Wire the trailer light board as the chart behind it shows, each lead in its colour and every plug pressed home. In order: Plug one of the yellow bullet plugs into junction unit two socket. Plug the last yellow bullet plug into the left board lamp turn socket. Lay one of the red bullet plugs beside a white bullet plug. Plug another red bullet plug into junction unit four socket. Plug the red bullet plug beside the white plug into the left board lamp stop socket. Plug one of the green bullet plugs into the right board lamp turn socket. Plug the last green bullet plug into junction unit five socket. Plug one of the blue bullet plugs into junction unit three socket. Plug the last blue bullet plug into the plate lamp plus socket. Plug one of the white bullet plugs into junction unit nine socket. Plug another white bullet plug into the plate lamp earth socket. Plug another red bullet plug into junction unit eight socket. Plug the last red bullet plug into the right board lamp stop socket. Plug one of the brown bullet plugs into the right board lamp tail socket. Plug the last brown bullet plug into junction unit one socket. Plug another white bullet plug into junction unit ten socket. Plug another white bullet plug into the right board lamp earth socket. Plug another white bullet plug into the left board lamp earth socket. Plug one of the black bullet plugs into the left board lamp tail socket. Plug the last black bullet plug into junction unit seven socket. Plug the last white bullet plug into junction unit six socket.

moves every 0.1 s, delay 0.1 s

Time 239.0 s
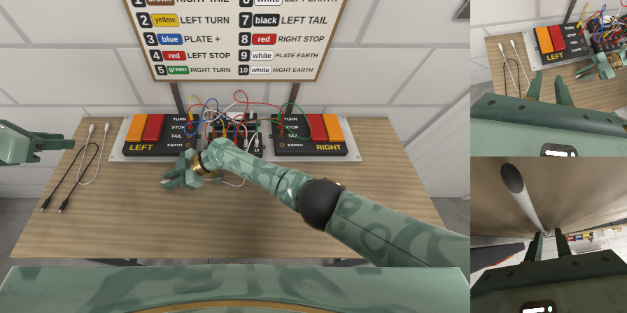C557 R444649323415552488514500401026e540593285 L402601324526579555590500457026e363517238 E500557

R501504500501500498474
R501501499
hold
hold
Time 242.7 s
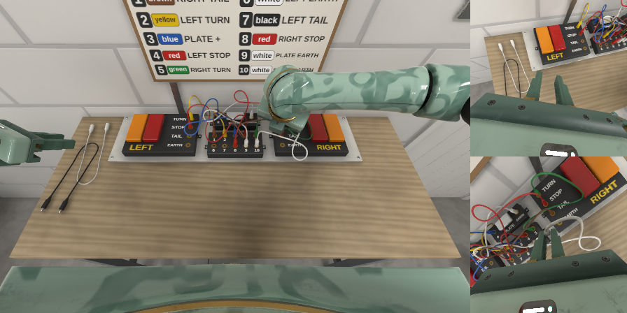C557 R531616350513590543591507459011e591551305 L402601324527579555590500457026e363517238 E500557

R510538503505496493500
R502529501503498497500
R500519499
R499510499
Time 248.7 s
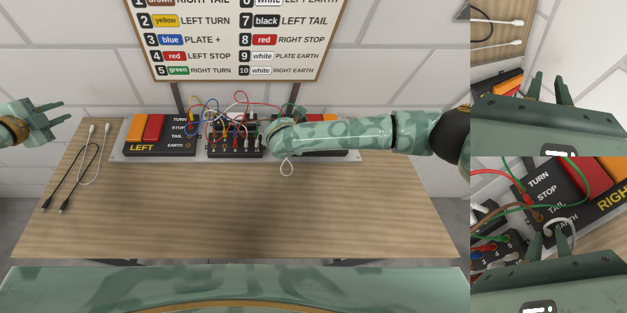C557 R537640351519584551594500465026e589564302 L375615364513544589460420545026e366558252 E500557

L481529519495469466500
L485529516495471469500e514518523
L489527514496472471500
L494525510496476474500
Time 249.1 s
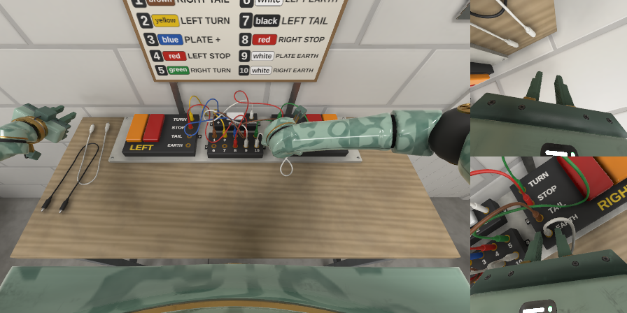C557 R537640351519584551594500465026e589564302 L367627373495549587412457519026e372566262 E500557

L497522509496478477500
L500518507496481481500
L502514506497485484500
L502510504498489488500
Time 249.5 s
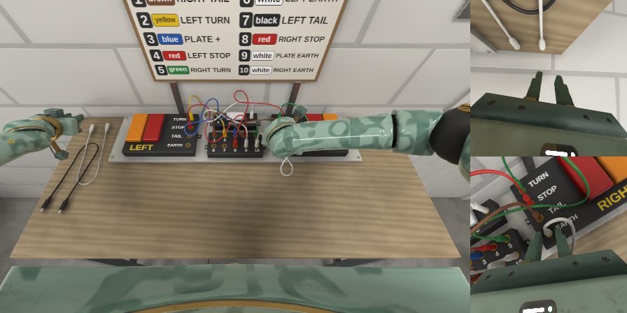C558 R537640351519584551594500465026e589564302 L366636377486557581401489490026e378569270 E500557

L501508502498492492500
L501504501499495495500
hold
L500500500
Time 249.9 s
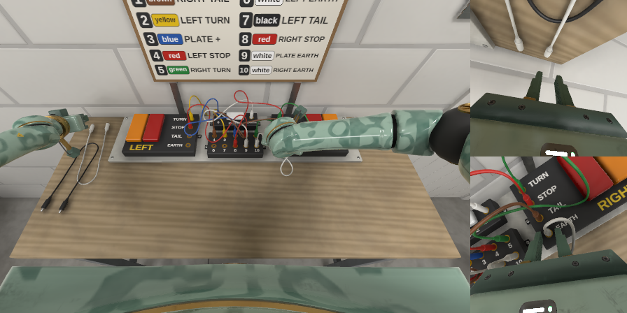C557 R537640351519584551594500465026e589564302 L367639378484560578402500480026e379570272 E500557

hold
hold
L504509499501503500500
L507519498501506501500
L506522498501505501500
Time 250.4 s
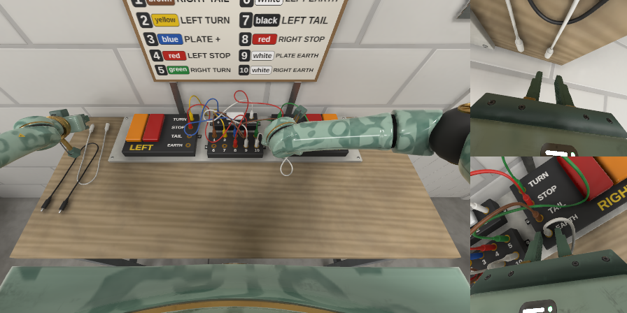C557 R537640351519584551594500465026e589564302 L368642378487560579401500483026e381572273 E500557

L503520499501503500500
L502515500
L501510500500501500500
L500505499
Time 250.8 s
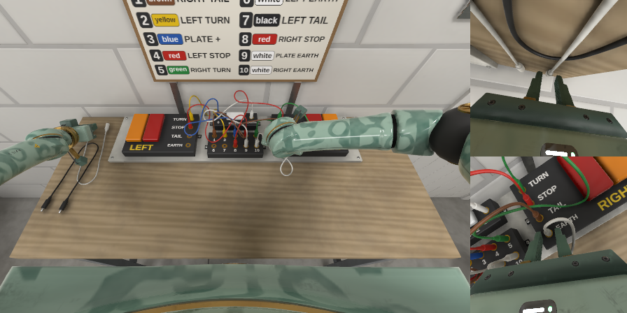C557 R537640351519584551594500465026e589564302 L369650378490559580401500487026e385576275 E500557

hold
hold
L500501499500500500474
hold
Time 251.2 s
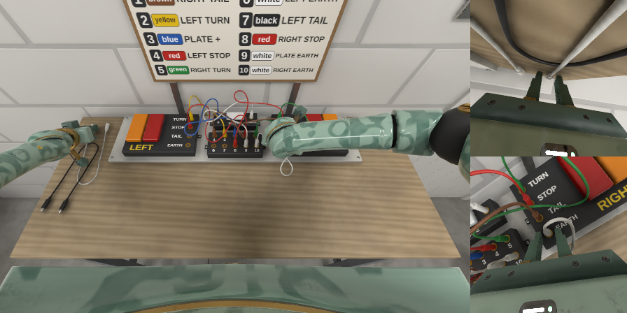C557 R537640352519584551594500465026e589564302 L369651378490559580401500488026e386576276 E500557

hold
hold
hold
L498501500499499501500
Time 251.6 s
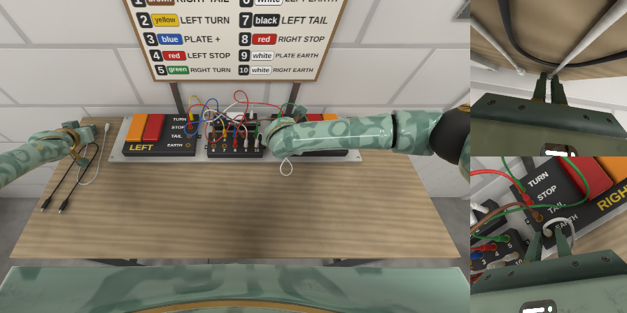C557 R537640351519584551594500465026e589564302 L369651378491558581401501488011e386576276 E500557

hold
hold
R497488494 L499486498
R495474488 L499470497499499499500
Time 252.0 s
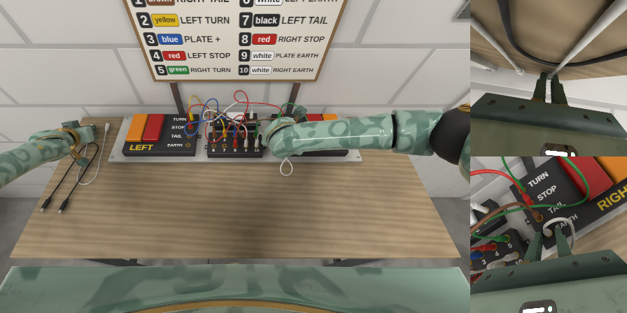C557 R537640351519584551594500465026e589564302 L369650378490559580401500488011e386576276 E500557

R493462482 L502457493498498497500
R493456479e507478504 L505451487497496495500e471468478
R494454478500497500500e508474504 L509452480496494493500
R497455478501493500500e515475500 L511454476495493491500
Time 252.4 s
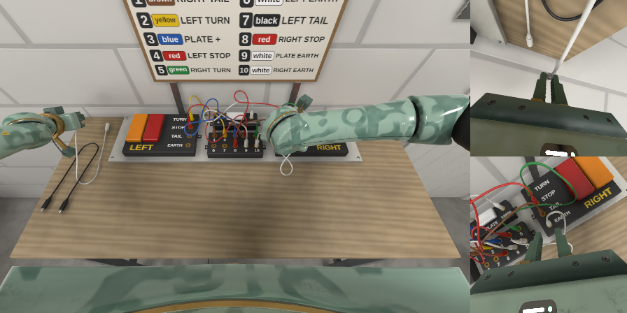C557 R533620342518584552595500467026e593555303 L371629373488563577402506481011e372562265 E500557

R512461480501490500500e528478490 L513456472495493491500
R528470481501488500500e543481478 L515459468494492490500
R541482484501486500500 L516459466494491489500
R548491488501484500500 L516461466493491489500
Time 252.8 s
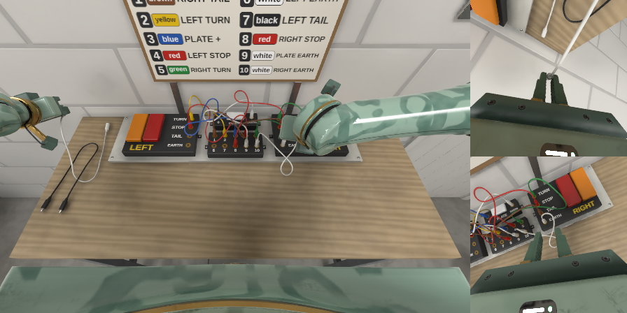C557 R544606334507582556599501485026e610547294 L376610359489571570407517467011e364549254 E500557

R550495489501483499500 L516460466493490489500
R549496489501483499500 L516461465493490488500
R549495489501483500500 L516461465493490488500
R549495489502483500500 L516462465492490488500
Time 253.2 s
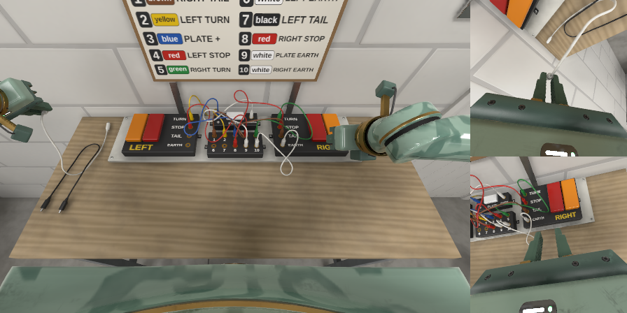C557 R563604330494581558600501508026e628544273 L382595346491578562416527453011e362541246 E500557

R549496489501483500500 L516461465492490488500
R549497489501484500500 L516460465493490488500
R548496490501487500500 L516461466493490489500
R544496490501489500500 L516461466493491489500
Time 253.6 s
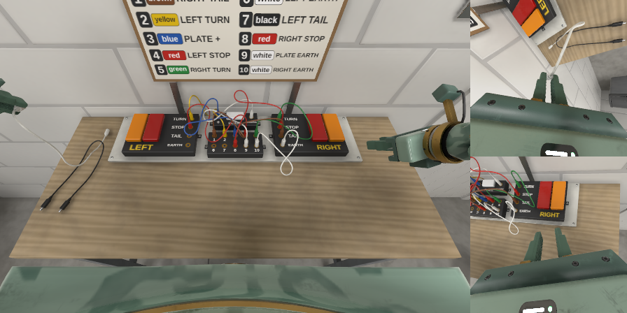C557 R587602325479579557594501534026e638538237 L389576329497586551431535436011e361532235 E500557

R535496492501492500500 L517460466493492490500
R524498495501495499500 L517460466494492490500
R512499498 L516460466494493491500e501495490
L515461468495494492500e501497493
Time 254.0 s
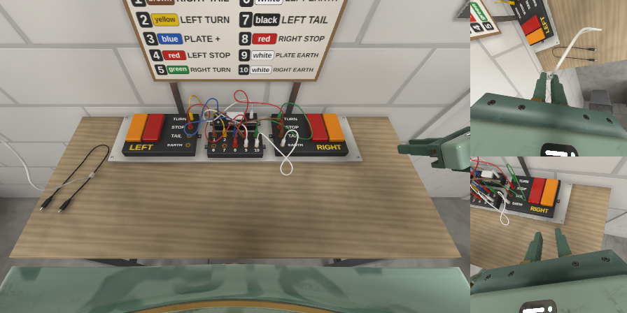C557 R598601323474579556591500541026e638536228 L396561316502590544444538427011e361529229 E500557

L512469474496495494500e501497497
L509477480497497496500e500499498
Re501502499 L506486489
hold
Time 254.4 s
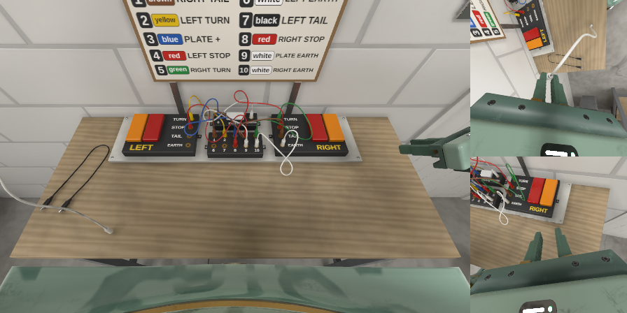C557 R598601323475579556591500541026e638536228 L400548305506591540451538421011e362528227 E500557

hold
hold
R500500499
hold
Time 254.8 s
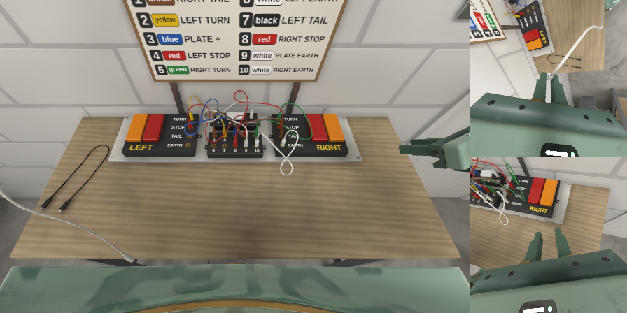C557 R598601323475579556591500541026e638537228 L401548305507591540451538421011e362528227 E500557

R500500499
R500501499
hold
hold
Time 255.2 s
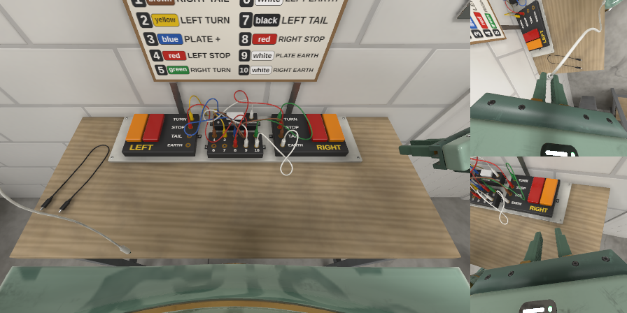C557 R598601323475579556591500541026e638537227 L401548305507591540451538421011e362528227 E500557

hold
hold
hold
hold
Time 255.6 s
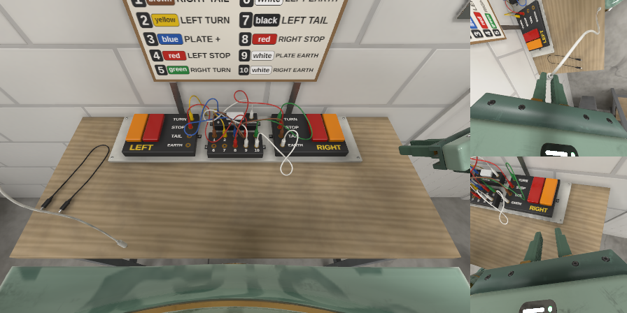C557 R598601323475579556591500541026e638537227 L401548305507591540451538421011e362528227 E500557

hold
hold
hold
hold
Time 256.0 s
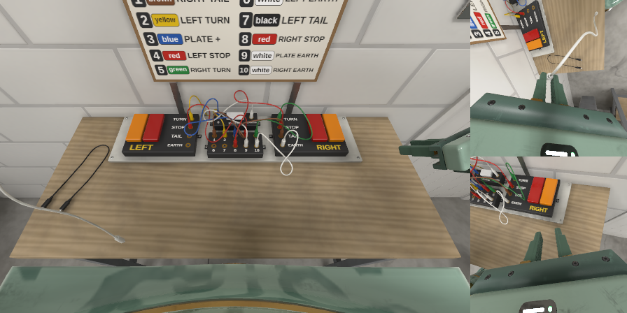C557 R598601323475579556591500541026e638537227 L401548305507591540451538421011e362528227 E500557

hold
hold
hold
hold
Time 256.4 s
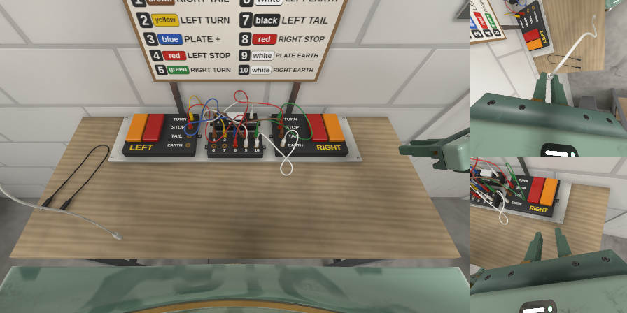C557 R598601323475579556591500541026e638537228 L401548305507591540451538421011e362528227 E500557

hold
hold
hold
hold
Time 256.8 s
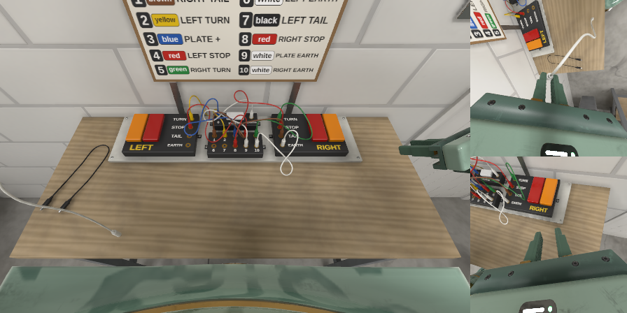C557 R598601323475579556591500541026e638537227 L401548305507591540451538421011e362528227 E500557

hold
hold
hold
hold
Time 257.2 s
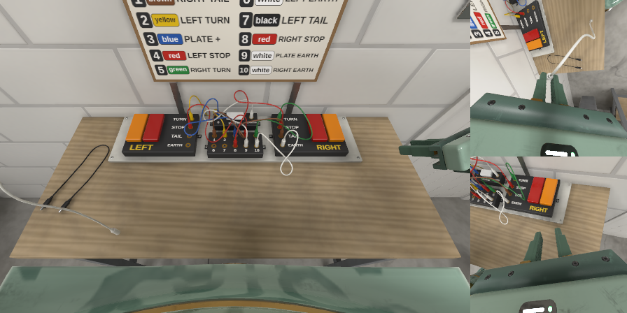C557 R598601323475579556591500541026e638537227 L401548305507591540451538421011e362528227 E500557

hold
hold
hold
hold
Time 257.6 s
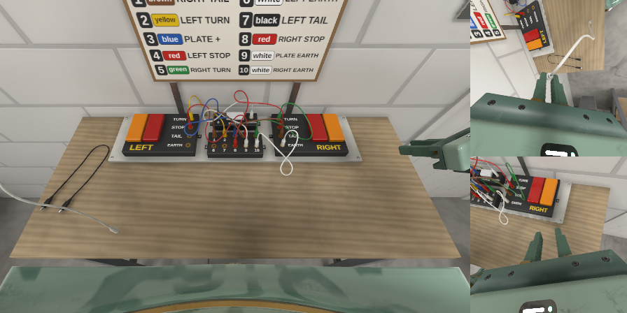C557 R598601323475579556591500541026e638537227 L401548305507591540451538421011e362528227 E500557

hold
hold
hold
hold
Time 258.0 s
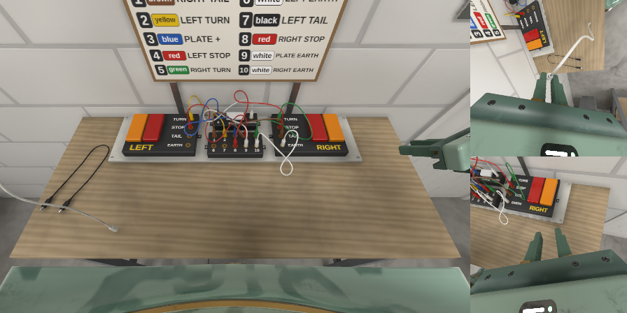C557 R598601323475579556591500541026e638537227 L401548305507591540451538421011e362528227 E500557

hold
hold
hold
hold
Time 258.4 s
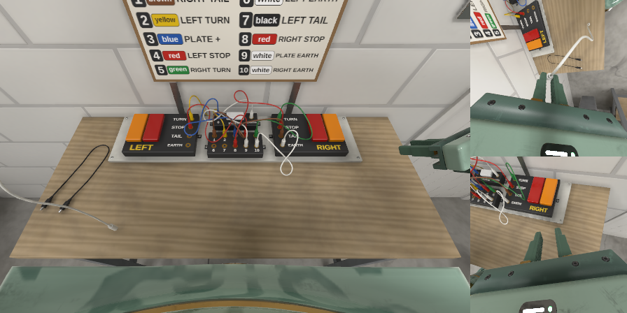C557 R598601323475579556591500541026e638537227 L401548305507591540451538421011e362528227 E500557

hold
hold
hold
hold
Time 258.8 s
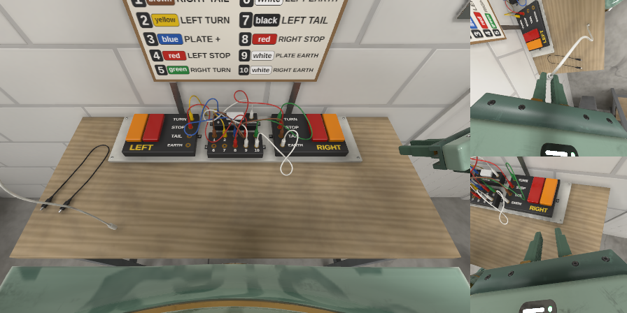C557 R598601323475579556591500541026e638537227 L401548305507591540451538421011e362528227 E500557

hold
hold
hold
hold
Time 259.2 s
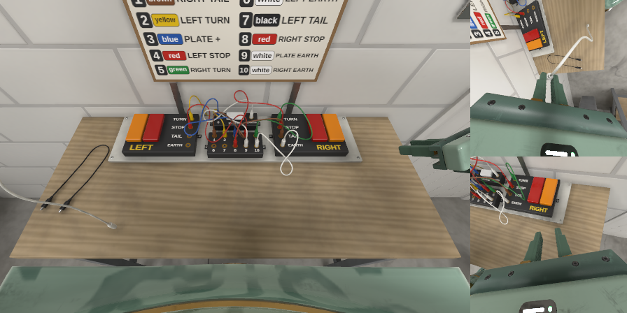C557 R598601323475579556591500541026e638537227 L401548305507591540451538421011e362528227 E500557

hold
hold
hold
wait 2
L509504509499498498500
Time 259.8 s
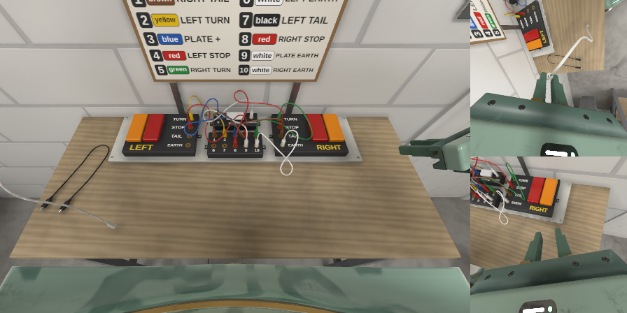C557 R598601323475579556591500541026e638537227 L401548305507591540451538421011e362528227 E500557

L519511519498496496500
L526520527496494494500
L529528529495492492500
L529535527495491490500
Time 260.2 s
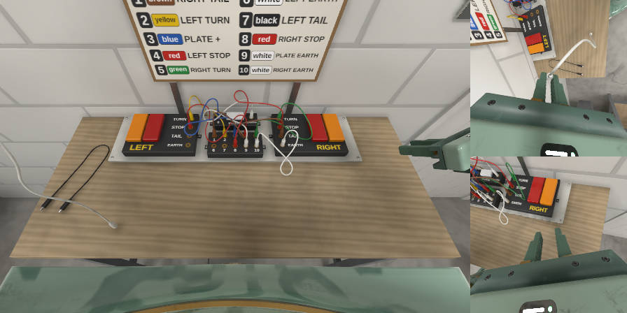C557 R598601323475579556591500541026e638537227 L409555314511593536460537416011e362535245 E500557

L526538523494490489500
L524541520493489488500
L523542519493489488500
L521541518493489487500
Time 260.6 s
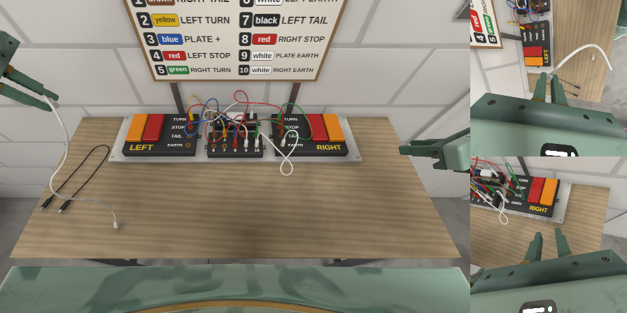C557 R598601323475579556591500541026e638537228 L421573324521593528479533408011e364544257 E500557

L520541518493488487500
L520540517493488488500
L520540517494488488500
L521541519494489487500
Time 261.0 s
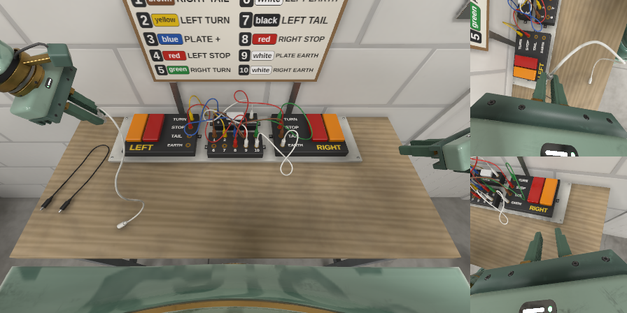C557 R598601323475579556591500541026e638537227 L430591332534591523501523403011e368554263 E500557

L521542520493489487500
L521543520493489488500
L522543520494489489500
L522542519495490490500
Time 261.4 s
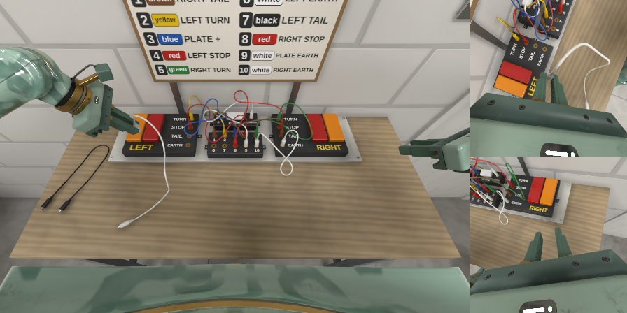C557 R598601323475579556591500541026e638537227 L439607339546587519519512402011e374564268 E500557

L522543519495491491500
L522540517497493494500
L523537515499496496500
L522528512500498499500
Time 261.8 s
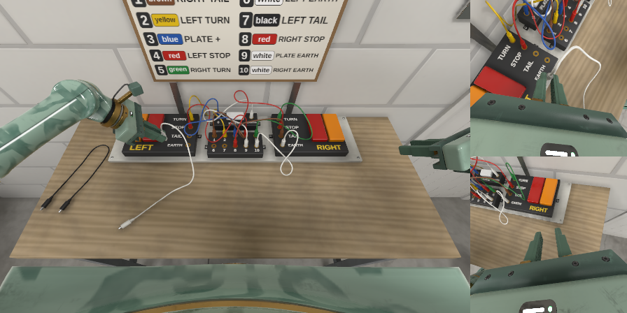C557 R598601323475579556591500541026e638537227 L451628348555581519532500405011e387579274 E500557

L520519509500499500500
L516509507
L511503505
L506500503
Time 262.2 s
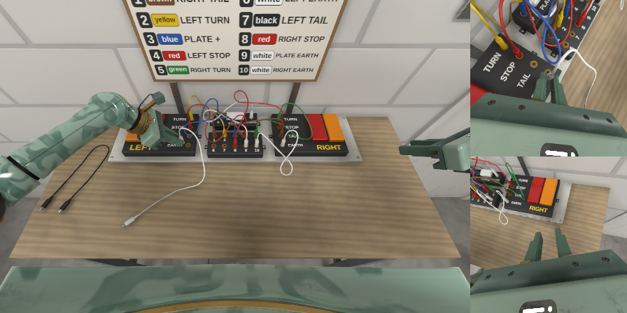C557 R598601323475579556591500541026e638537227 L459635352556581519533499406011e394583278 E500557

L503499501
hold
hold
hold
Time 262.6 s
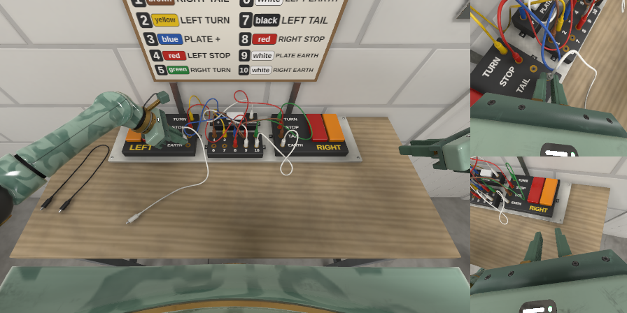C557 R598601323475579556591500541026e638537227 L461635352556581519533499406011e394583279 E500557

hold
hold
hold
hold
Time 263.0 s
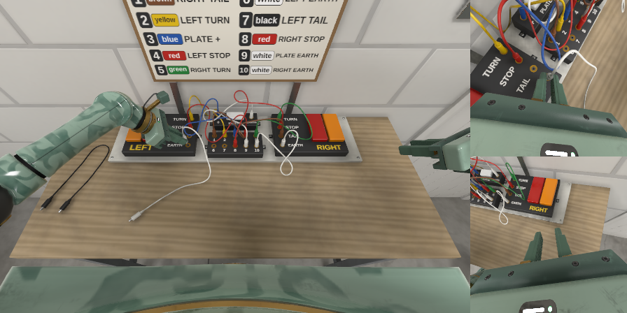C557 R598601323475579556591500541026e638537227 L461635352556581519533499406011e394583279 E500557

hold
hold
hold
hold
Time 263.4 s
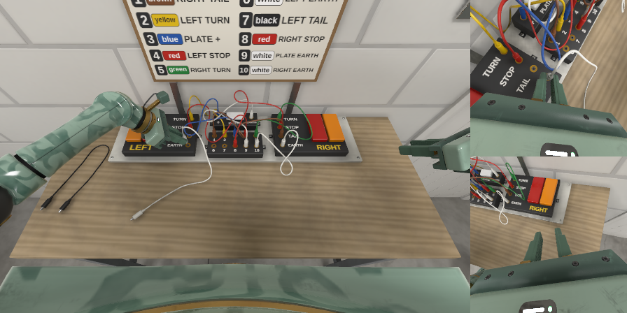C557 R598601323475579556591500541026e638537227 L460635352556581519533499406011e394583279 E500557

hold
hold
hold
hold
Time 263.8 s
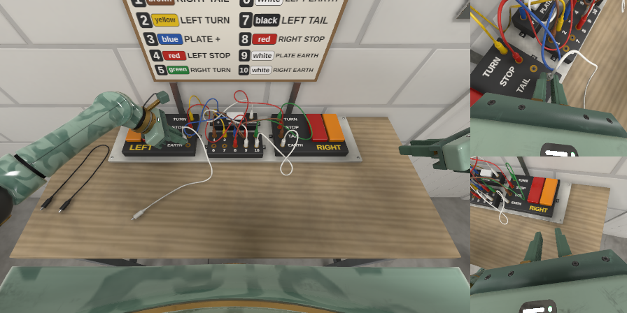C557 R598601323475579556591500541026e638537227 L460635352556581519533499406011e394583279 E500557

hold
hold
hold
hold
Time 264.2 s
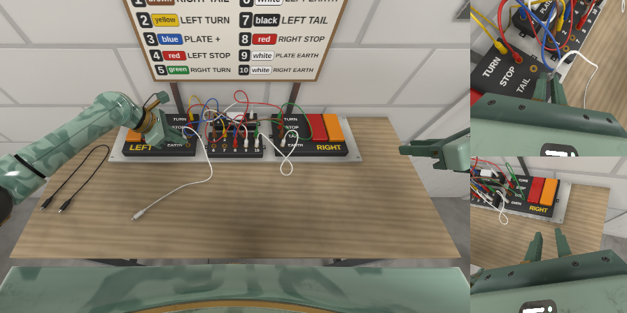C557 R598601323475579556591500541026e638537227 L460635352556581519533499406011e394583279 E500557

hold
hold
hold
hold
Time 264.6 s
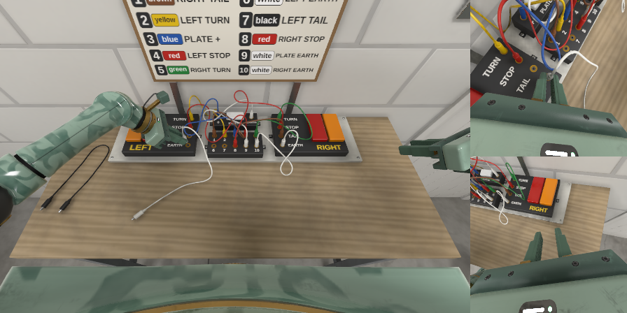C557 R598601323475579556591500541026e638537227 L460635352556581519533499406011e394583279 E500557

hold
hold
hold
L502501500
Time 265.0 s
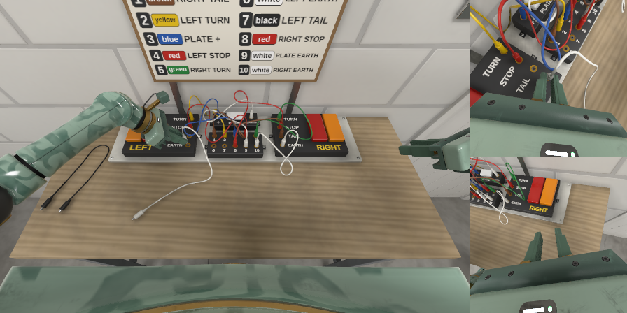C557 R598601323475579556591500541026e638537227 L460635352556581519533499406011e394583279 E500557

L503502500
hold
hold
L500503500
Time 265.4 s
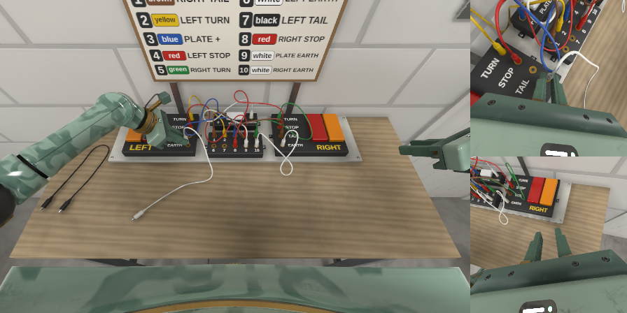C557 R598601323475579556591500541026e638537227 L461636352556581519533499406011e395583279 E500557

L500506500
L500508499
L500508499
L500507500
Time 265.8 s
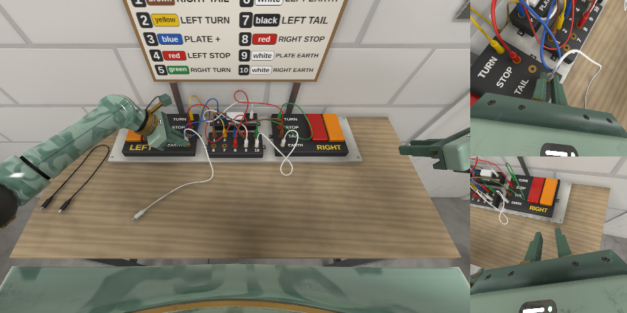C557 R598601323475579556591500541026e638537228 L461638352556580519533499406011e396584279 E500557

hold
L500505500
hold
hold
L500511500
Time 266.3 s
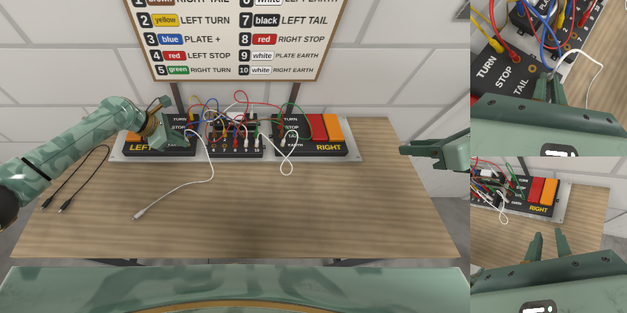C557 R598601323475579556591500541026e638537228 L461639353556580520533500406011e396584279 E500557

L500515500
L500513500
hold
R499500502
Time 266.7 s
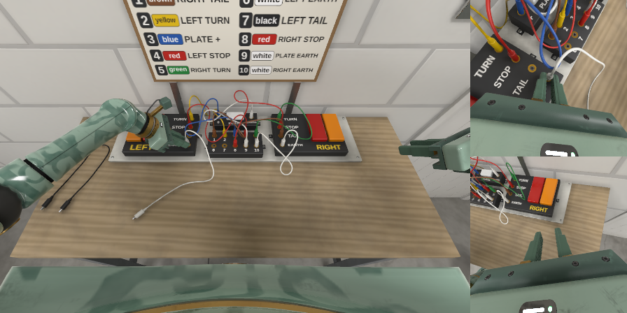C557 R598601323475579556591500541026e638537228 L461640353557580520533500406011e396585279 E500557

hold
L499510500
L499504500
L499499500
L499497500
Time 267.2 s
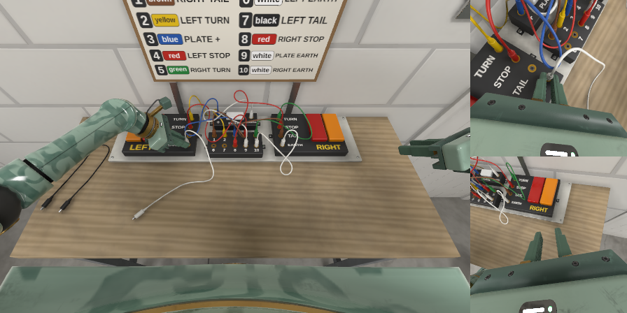C557 R598601323475579556591500541026e638537228 L461640352557580520533500406011e396585278 E500557

hold
hold
L499497500500500500515
hold
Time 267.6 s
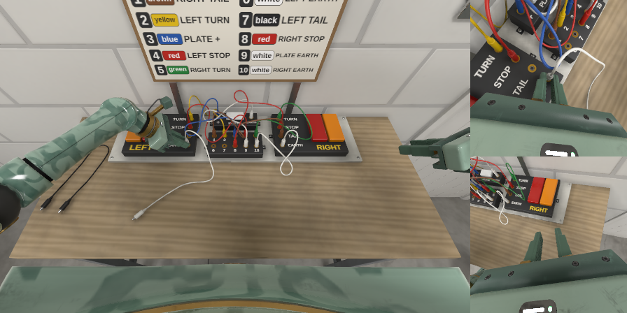C557 R598601323475579556591500541026e638537227 L461640352556581519533499406011e396585279 E500557

hold
L500500499
hold
hold
L494488497
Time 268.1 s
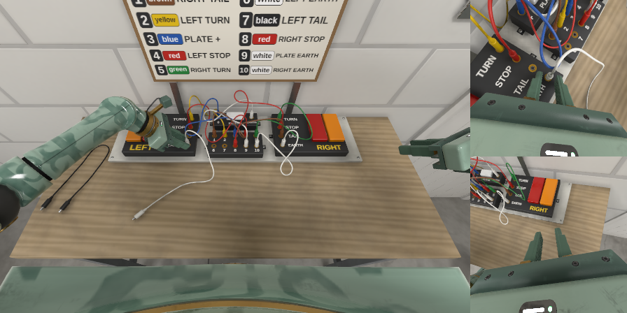C557 R598601323475579556591500541026e638537227 L461639352556581519533499406026e396584279 E500557

L486475495
L478466491498499502500
L472463488496497505500
L469469486492495508500
